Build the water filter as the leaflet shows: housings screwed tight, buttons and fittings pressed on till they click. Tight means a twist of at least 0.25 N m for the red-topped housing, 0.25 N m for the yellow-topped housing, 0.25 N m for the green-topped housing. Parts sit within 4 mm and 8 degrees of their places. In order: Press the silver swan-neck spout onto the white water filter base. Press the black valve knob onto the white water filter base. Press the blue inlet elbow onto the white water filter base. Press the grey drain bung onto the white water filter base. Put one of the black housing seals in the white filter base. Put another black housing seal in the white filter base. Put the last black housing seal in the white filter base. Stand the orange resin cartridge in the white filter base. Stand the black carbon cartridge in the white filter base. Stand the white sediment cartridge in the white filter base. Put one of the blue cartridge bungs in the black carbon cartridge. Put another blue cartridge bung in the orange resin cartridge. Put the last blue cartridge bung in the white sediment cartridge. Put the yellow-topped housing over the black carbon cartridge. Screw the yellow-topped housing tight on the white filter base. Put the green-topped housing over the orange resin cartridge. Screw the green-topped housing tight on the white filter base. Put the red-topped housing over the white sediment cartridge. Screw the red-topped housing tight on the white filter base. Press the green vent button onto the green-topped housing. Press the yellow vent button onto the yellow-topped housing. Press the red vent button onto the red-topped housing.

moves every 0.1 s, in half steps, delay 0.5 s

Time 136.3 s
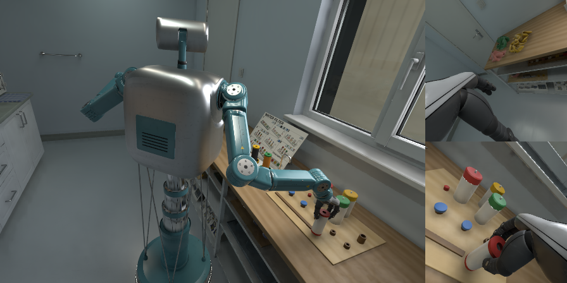C525 R623654422500600500597500525034t515522624i524571625m506572625e530600405 L386615601500600500462500408096t515512623i521394624m504394625e353598519

R478464603500488500500
R479464605501488502500
R479464605501488502500
R481464603500486500500
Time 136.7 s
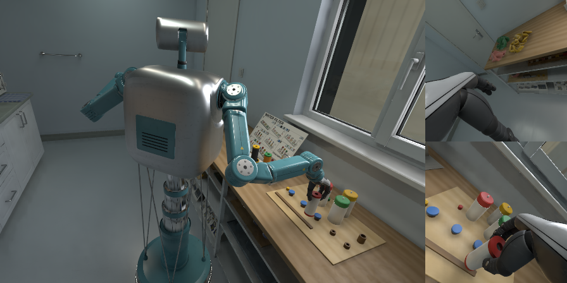C525 R620645442501600500595500532034t515522624i524571625m506572625e530602406 L385615601500600500462500408096t515512623i521394624m504394625e353598519

R479464602500486500500
R478466603501488502500
R476468605501488502500
R474468604500488500500t502516497
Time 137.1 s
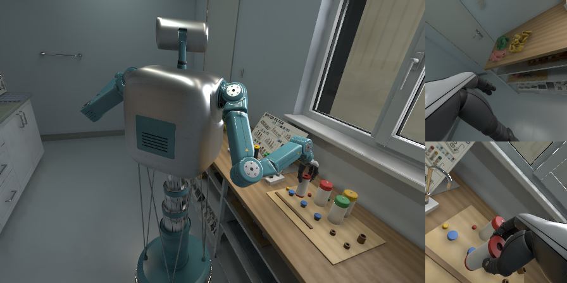C525 R615637464500600500592500540034t515522624i524571625m506572625e537605410 L385615601500600500462500408096t515512623i521394624m504394625e353598519

R469472603500488500500
R464478602502486499500
R460484600501486502500
R457486600501486502500
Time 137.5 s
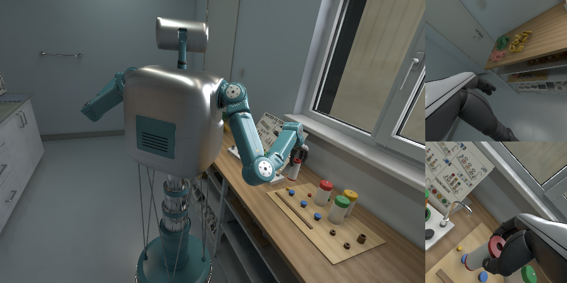C525 R610630487500600500587500549034t515522624i524571625m506572625e551607418 L385615601500600500462500408096t515512623i521394624m504394625e353598519

R454488600500488500500
R451492600500488500500
R451494600501486502500
R448494600501486502500
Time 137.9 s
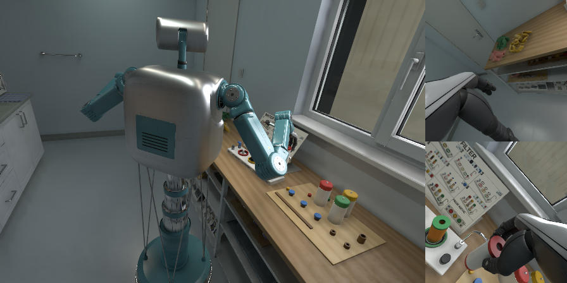C525 R603625509500600500582500557034t515522624i524571625m506572625e565607431 L385615601500600500462500408096t515512623i521394624m504394625e353598519

R447496598501486502500
R447498598503486500500
R446498597503488500500
R444496598500488500500
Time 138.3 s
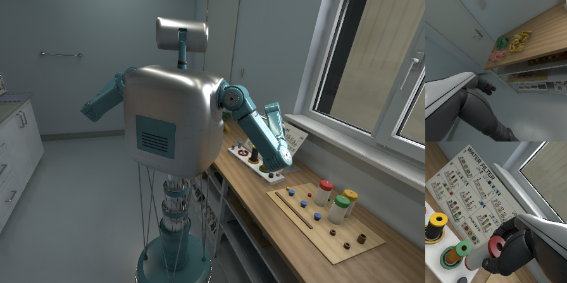C525 R593623530500600499577500564034t515522624i524571625m506572625e574608450 L386615601500600500462500408096t515512623i521394624m504394625e353598519

R446496599500486500500
R447498598503486500500
R449498594503486500500
R452502586503488500500
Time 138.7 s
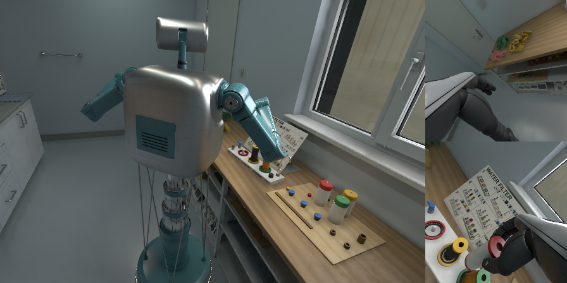C525 R581623551500600500571500571034t515522624i524571625m506572625e573610471 L386615601500600500462500408096t515512623i521394624m504394625e353598519

R466522561500492500500
R482546534500496500500
R493574514
R498590504
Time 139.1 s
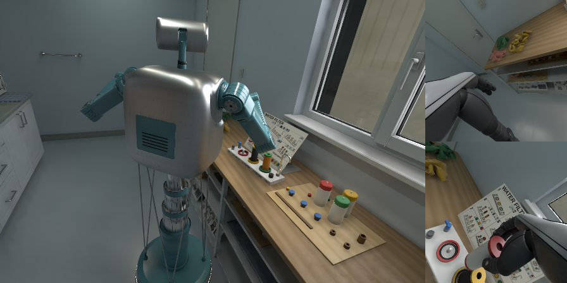C525 R570622572500600500563500578034t515522624i524571625m506572625e567609491 L386615601500600500462500408096t515512623i521394624m504394625e353598519

R500584500
R499564498
R499536498
R500512500
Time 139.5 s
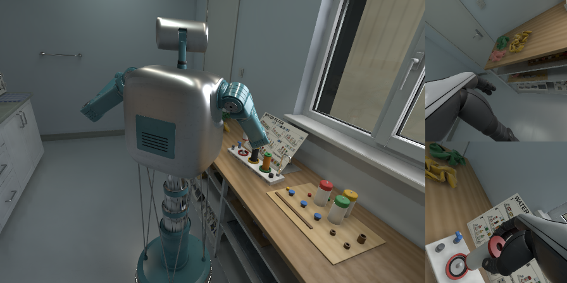C525 R565631582500600499560500580034t515522624i524571625m506572625e562610496 L385615601500600500462500408096t515512623i521394624m504394625e353598519

R502502499501498502500
hold
hold
R500504500503500497500
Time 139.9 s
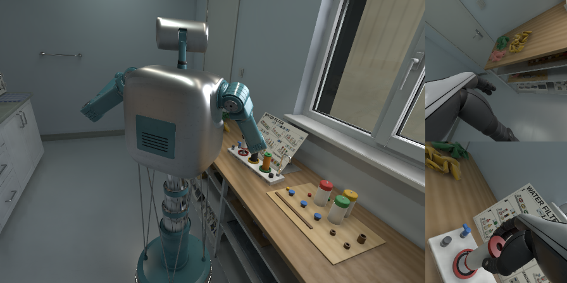C525 R565645582500600499560500580034t515522624i524571625m506572625e560614492 L385615601500600500462500408096t515512623i521394624m504394625e353598519

R500510500
R500524500503500500500
R503534500
R502534499
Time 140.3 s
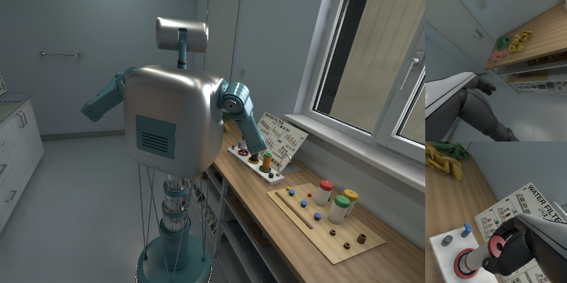C525 R565645582500600500559500580034t515522624i524571625m506572625e560614491 L386615601500600500462500408096t515512623i521394624m504394625e353598519

R500526500
R498518501
R500512500
R499506498
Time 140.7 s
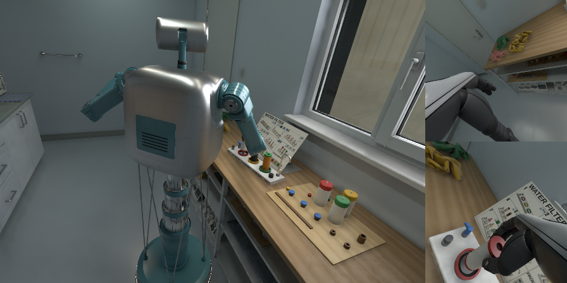C525 R565650582500600502559498580034t515522624i524571625m506572625e559615489 L385615601500600500462500408096t515512623i521394624m504394625e353598519

hold
hold
R500500500
Rt502512498i499493499m500494499
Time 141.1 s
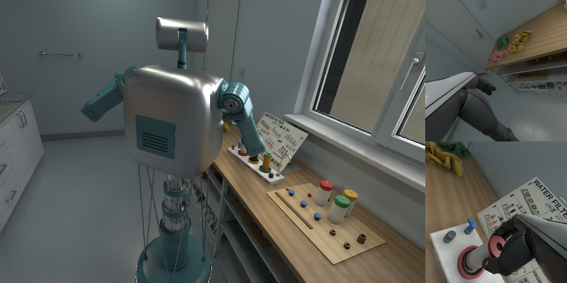C525 R565654582500600502560498580034t515522624i524571625m506572625e558616489 L385615601500600500462500408096t515512623i521394624m504394625e353598519

Rt501504500i500498500m500498500
R500500500499502498500t500499500i500501500m500501500
Ri500501500m500502500
Rt500499500i500502500m500502500
Rt500498500i500502500m500502500
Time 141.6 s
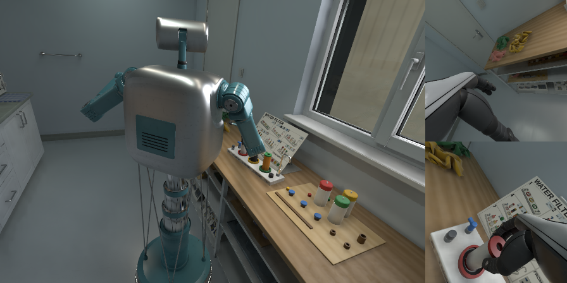C525 R565655582500600502560498580034t515522624i524571625m506571625e558616488 L385615601500600500462500408096t515512623i521394624m504394625e353598519

R500496500t500494500i500506500m500505500
R502476499t500493500i500506500m500506500
R503454492t500495500
R513438473t500498500e531490484
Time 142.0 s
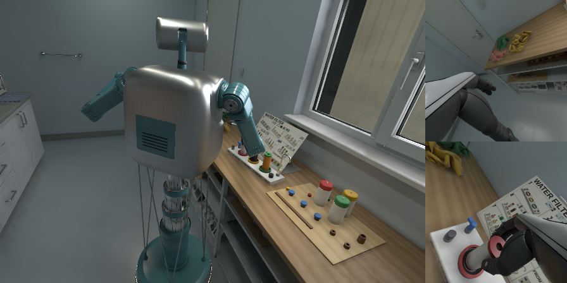C525 R565655582501600501560498580039t515520625i524573626m506574626e558616489 L385615601500600500462500408096t515512623i521394624m504394625e353598519

R525434452i499501500
R535440430
R542452414
R547466404
R550476402
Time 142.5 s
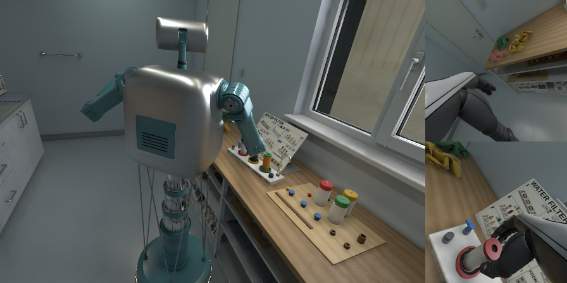C525 R566648580501600502560498580051t515514625i524579626m506580626e561615488 L385615601500600500462500408096t515512623i521394624m504394625e353598519

R553482399498500501500
R552486398
R552488398
R550486399
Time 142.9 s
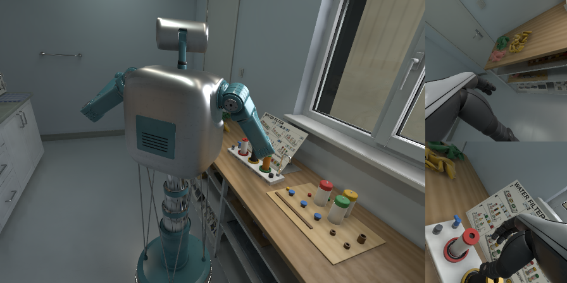C525 R573636565501600502560497580051t515513625i523580626m506580626e570613473 L385615601500600500462500408096t515512623i521394624m504394625e353598519

R550486402
R550486402497500500500
R549490400
R550498399
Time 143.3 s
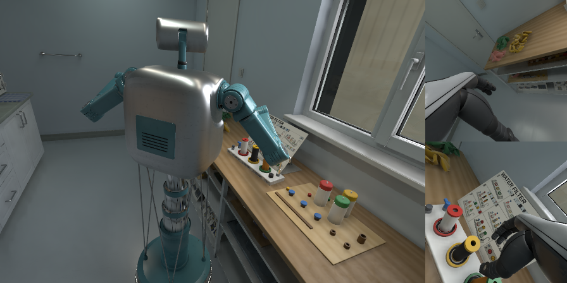C525 R584632543501600502560498580051t515513625i523580626m506580626e577606450 L386615601500600500462500408096t515512623i521394624m504394625e353598519

R550514402
R550528405
R548540406
R548544406
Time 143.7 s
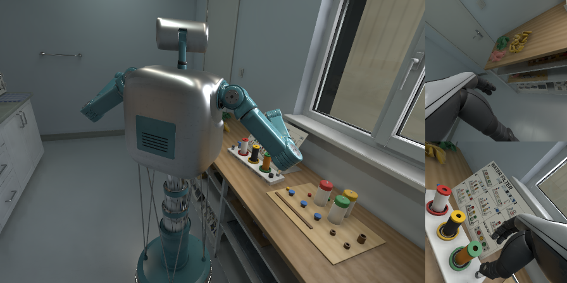C525 R595629522501600502560498580051t515513625i523580626m506580626e574596427 L385615601500600500462500408096t515512623i521394624m504394625e353598519

R547544407
R547544407
R547546407e472492479
R547546407497500500500e471512493
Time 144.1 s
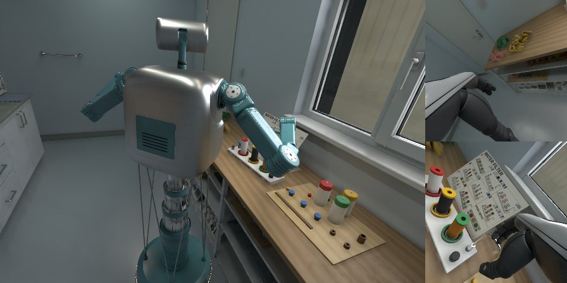C525 R605633501501600501560498580051t515513625i523580626m506580626e562594413 L385615601500600500462500408096t515512623i521394624m504394625e353598519

R545546408e477516501
R545546408e490506501
R545548408e503502503
R545552411
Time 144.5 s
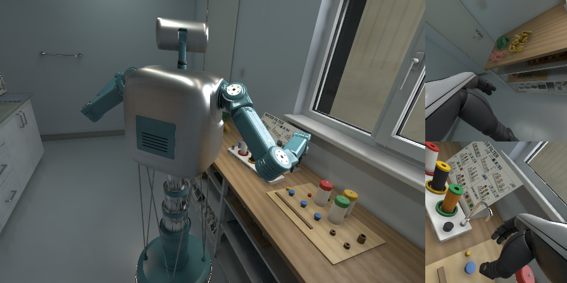C525 R615642481501600501560499580051t515513625i523580626m506580626e553592406 L385615601500600500462500408096t515512623i521394624m504394625e353598519

R542556420
R537556429
R525554449
R515548469
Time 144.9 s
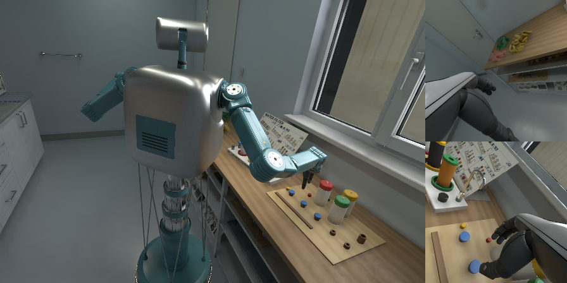C525 R625652461500600501560499580051t515513625i523580626m506580626e551594406 L385615601500600500462500408096t515512623i521394624m504394625e353598519

R507530486
hold
hold
hold
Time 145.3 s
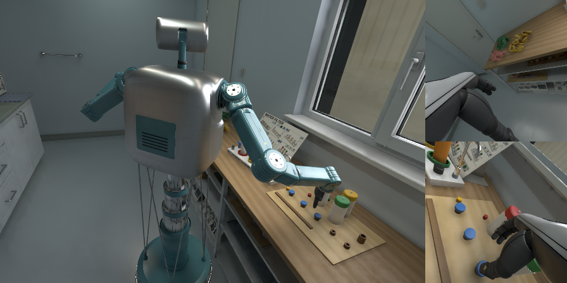C525 R633664444501600501560499580051t515513625i523580626m506580626e555597411 L386615601500600500462500408096t515512623i521394624m504394625e353598519

R502518499498500501500t500503500i500497500m500497500
R503534500t500505499i500498499m500498499
R504532502t501515498i500493499m500493498
R501524502t500501500i500499500m500499500
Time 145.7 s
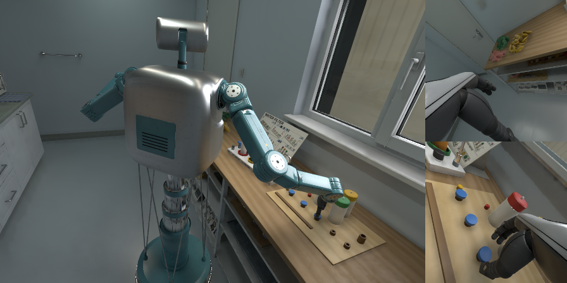C525 R635669442501600500560499580051t515513625i523580626m506580626e556599413 L385615601500600500462500408096t515512623i521394624m504394625e353598519

R500512500t500509499i500494500m500495500
Rt499495501i500501500m500501501
hold
hold
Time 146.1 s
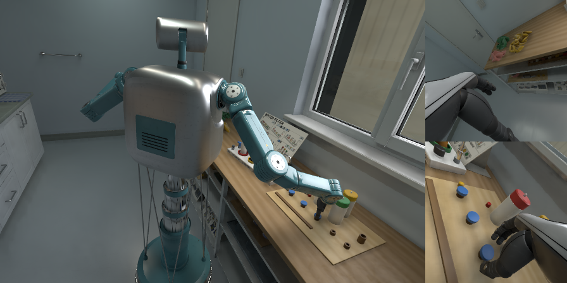C525 R635674442500600500560500580046t515517624i523577625m506578625e557601416 L386615601500600500462500408096t515512623i521394624m504394625e353598519

Rt500503500i500498500m500497500
Rt500506500i500496500m500495500
Rm500495500
Rt500505500i500496500m500495500
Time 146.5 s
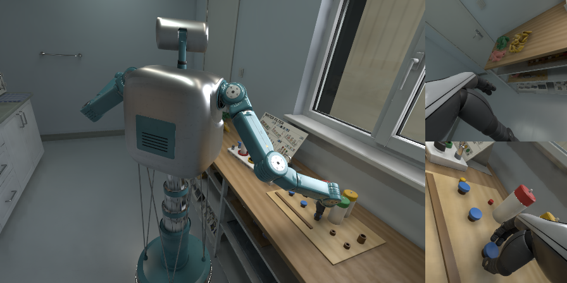C525 R635676442500600500560500580037t515522624i523574625m506574625e558601417 L385615601500600500462500408096t515512623i521394624m504394625e353598519

Rt500504500i500496500m500495500
Rt500504500i500496500m500495500
Rt500499500i500496500m500499500
Rt500501499i500501500
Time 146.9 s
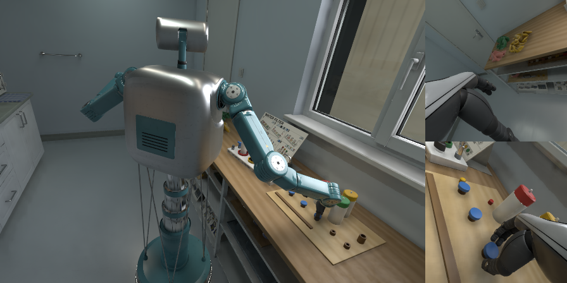C525 R635676442500600499560500580034t515523624i523573625m506572625e558601417 L385615601500600500462500408096t515512623i521394624m504394625e353598519

Rt500506499i500500499m500498499
Rt501511498i500498500m500496499
Rt501512497i500496499m500494498
Ri499495499
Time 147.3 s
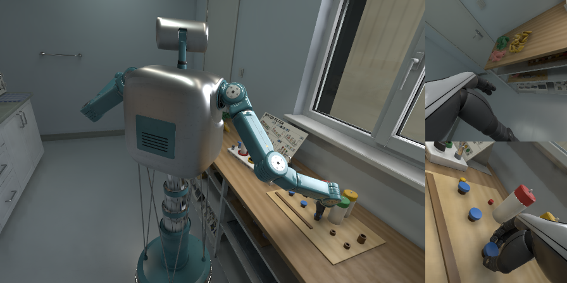C525 R635676442500600500560500580027t515526625i523569625m506568626e557601417 L385615601500600500462500408096t515512623i521394624m504394625e353598519

R500498500t500510498m500493498
R500480500i499495499
R498458504
R490446522
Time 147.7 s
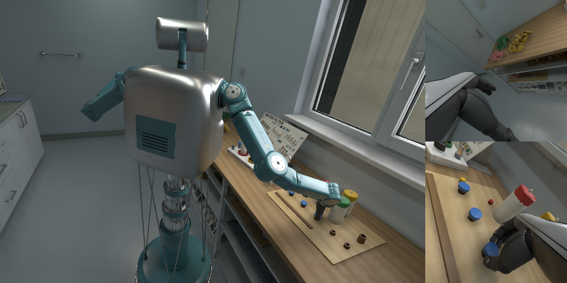C525 R635676442500600499560500580026t515528624i524569625m506568626e557601417 L385615601500600500462500408096t515512623i521394624m504394625e353598519

R480444541
R470444563
R463444577501500502500
R459444585
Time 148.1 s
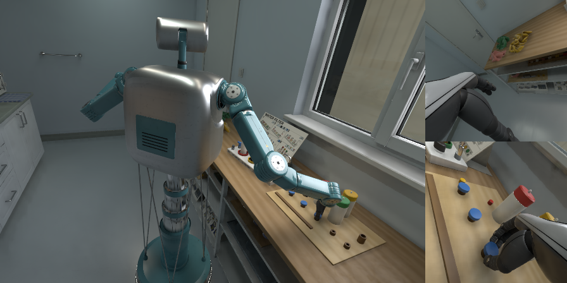C525 R635673442500600499560500580025t515527624i523568625m507567625e557600414 L386615601500600500462500408096t515512623i521394624m504394625e353598519

R459448588
R459450588
R459448588
R459448588
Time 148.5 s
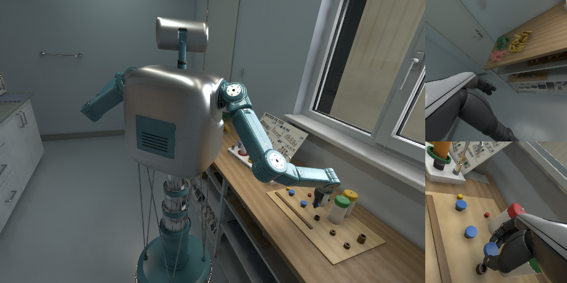C525 R630661452500600499560500580025t515527625i523568625m507567625e552595408 L385615601500600500462500408096t515512623i521394624m504394625e353598519

R458450586
R456452587
R458452589
R457460592
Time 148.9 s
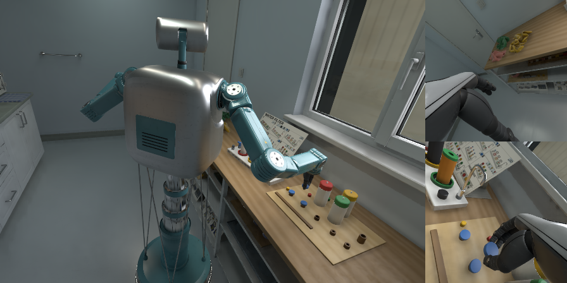C525 R622650471500600499560501580025t515527625i523568625m507567625e553594407 L385615601500600500462500408096t515512623i521394624m504394625e353598519

R457468595
R456482596501500502500
R453494598
R453502598
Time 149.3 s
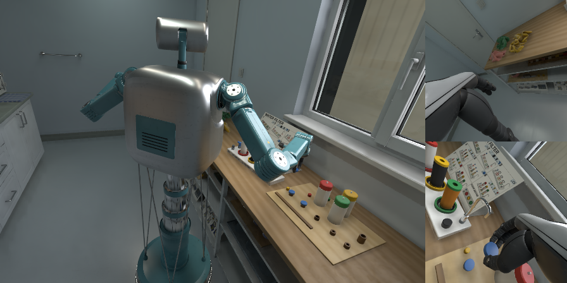C525 R612639490500600500560500580025t515527625i523568625m507567625e559596412 L385615601500600500462500408096t515512623i521394624m504394625e353598519

R453504598
R453506598
R451506597
R451506597
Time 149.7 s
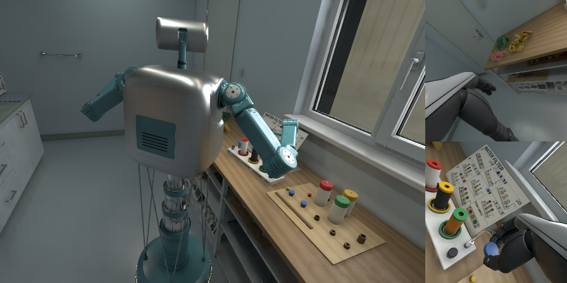C525 R603633510500600500560501580025t515527625i523568625m507567625e569598424 L385615601500600500462500408096t515512623i521394624m504394625e353598519

R453508598
R456512593
R460516582
R469524559
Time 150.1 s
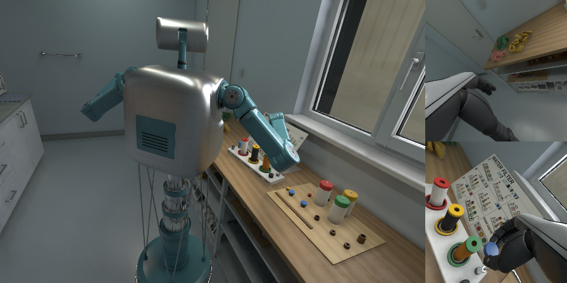C525 R593635531500600499560501580025t515527625i523568625m507567625e576603443 L386615601500600500462500408096t515512623i521394624m504394625e353598519

R480528535
R492520515
hold
hold
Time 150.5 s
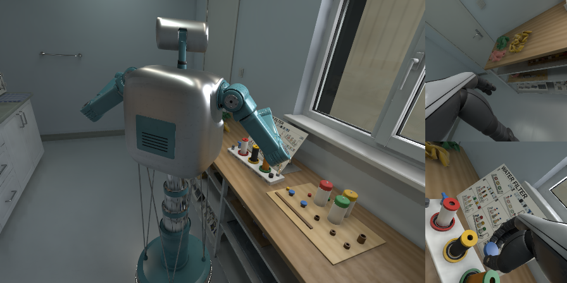C525 R583637551499600499560501580025t515527625i523568625m507567625e573611464 L385615601500600500462500408096t515512623i521394624m504394625e353598519

hold
R500506500497500500500
R497514500493500498500
R497518500
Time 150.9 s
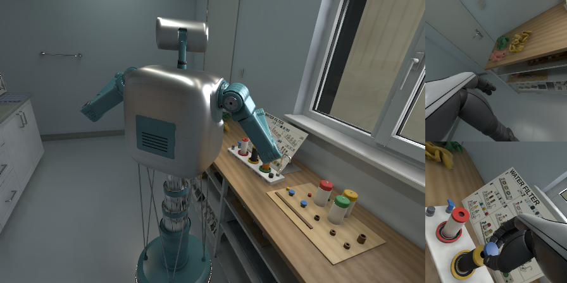C525 R580641558499600500560501580025t515527625i523568625m507567625e571613468 L385615601500600500462500408096t515512623i521394624m504394625e353598519

R499518498
R499514498
R500512500
hold
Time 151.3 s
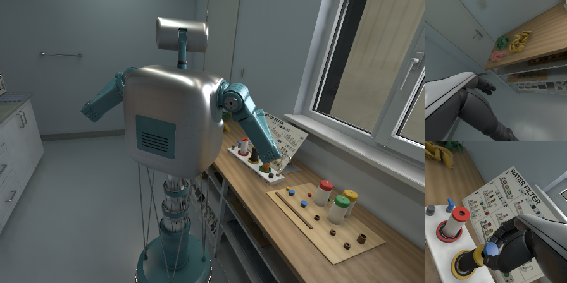C525 R580643558500600498560502580025t515527625i523568625m507567625e570613469 L385615601500600500462500408096t515512623i521394624m504394625e353598519

hold
hold
Rt500505499i500498500m500497499
R500500500500502500500t500501500i500499500m500499500
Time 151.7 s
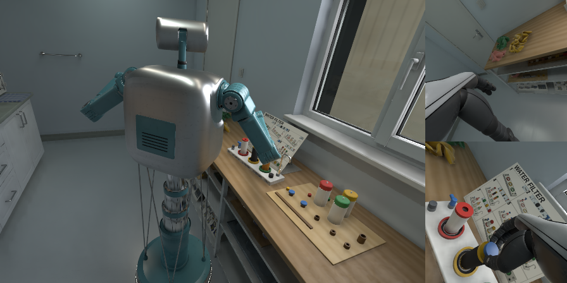C525 R579646558500600497560502580025t515527625i523568625m507567625e570613468 L385615601500600500462500408096t515512623i521394624m504394625e353598519

Rt500499500i500501500m500501500
Rt500498500i500502500m500502500
Rt500498500i500503500m500503500
R500496500t500498500i500503500m500503500
R502484496t500493500i500507500m500507500
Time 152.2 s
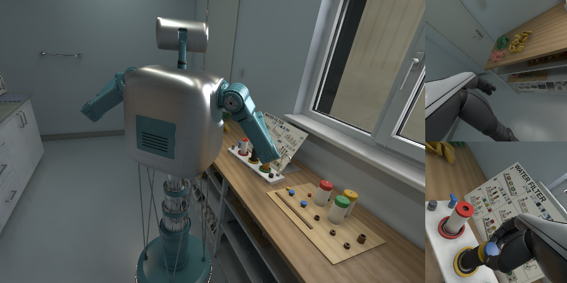C525 R580646558500600497560502580026t515527625i524568625m507567626e569614468 L385615601500600500462500408096t515512623i521394624m504394625e353598519

R507468489i500505500
R516460470500506500500i500502500
R528460447500510500500
R538464428500514500500
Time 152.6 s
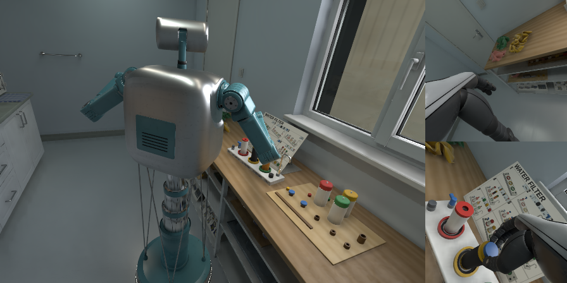C525 R580646558500600497561502579031t515525625i524571625m507570626e569614468 L385615601500600500462500408096t515512623i521394624m504394625e353598519

R546468416500516500500
R547470410500518500500
R547472410500518500500i500501500
R546474413500518500500
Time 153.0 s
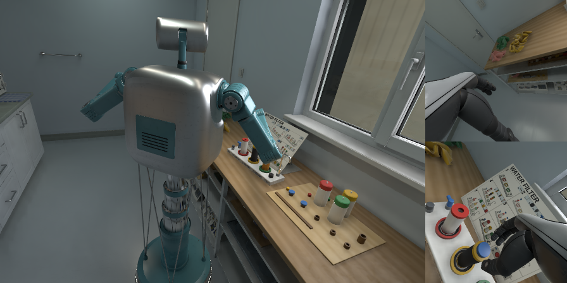C525 R582639553500600497563502578042t515518625i524576625m507576626e573611464 L385615601500600500462500408096t515512623i521394624m504394625e353598519

R545476414500518500500
R542488417500518500500
R543504418500518500500
R546514416499520498500
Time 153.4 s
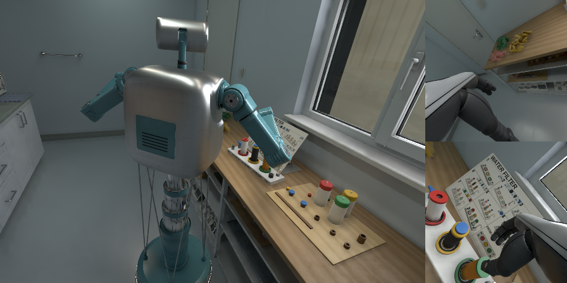C525 R591632535500600498572502570043t515518625i524575625m507576626e576606447 L386615601500600500462500408096t515512623i521394624m504394625e353598519

R548518411499520498500
R547524410500518500500
R542532414500516500500
R538550425500514497500
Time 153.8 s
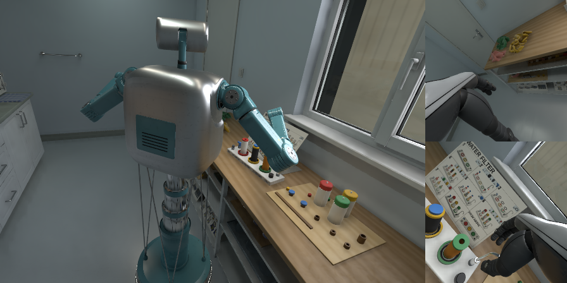C525 R601629517499600499580501560043t515518625i524576625m507576626e572602431 L385615601500600500462500408096t515512623i521394624m504394625e353598519

R533570440500514497500
R525586455499510498500e461512486
R517594467500506500500
R510596478500504500500
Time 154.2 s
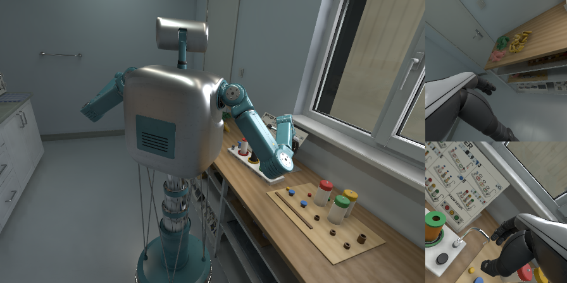C525 R611633498499600500588501548043t515518625i524576625m507576626e560602420 L385615601500600500462500408096t515512623i521394624m504394625e353598519

R505590488
R502576496
R500562497
R500536500
